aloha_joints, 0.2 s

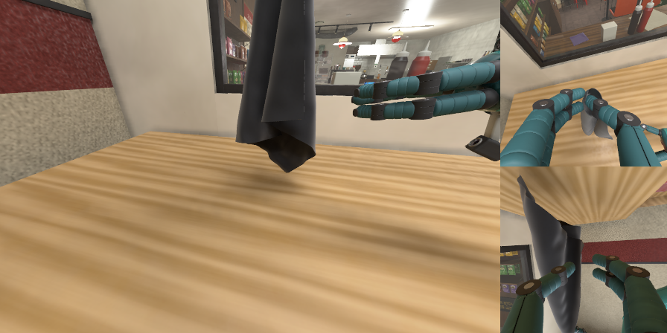R joints 78 79 -88 113 21 25 -31, 456 -94 1043, 26 94 -21, -96 27 1, 25, tips 0 -21 146, 12 21 147, -12 21 146. L joints 128 48 -73 86 82 -85 137, 556 37 1341, 74 -7 -67, -26 -94 -19, 0, tips 0 10 146, 12 -6 147, -12 -6 147. Torso joints 485. Base. Head 10 28. Camera 198 16 1069, 87 15 -47, 17 -98 0
[2.241, 0.840, -1.279, 1.493, 1.424, -1.475, 2.394, 0.00, 0.000, 0.010, 0.146, 0.012, -0.006, 0.147, -0.012, -0.006, 0.147, 1.361, 1.384, -1.545, 1.976, 0.368, 0.442, -0.548, 0.20, 0.000, -0.021, 0.146, 0.012, 0.021, 0.147, -0.012, 0.021, 0.146, 0.485, 0.000, 0.000, 0.000, 0.176, 0.491]

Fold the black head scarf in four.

[2.240, 0.840, -1.279, 1.493, 1.424, -1.475, 2.394, 0.00, 0.000, -0.007, 0.138, 0.012, 0.007, 0.141, -0.012, 0.007, 0.141, 1.351, 1.378, -1.533, 1.983, 0.377, 0.421, -0.557, 0.21, 0.000, -0.022, 0.146, 0.012, 0.021, 0.147, -0.012, 0.022, 0.147, 0.485, 0.000, 0.000, 0.000, 0.175, 0.493]
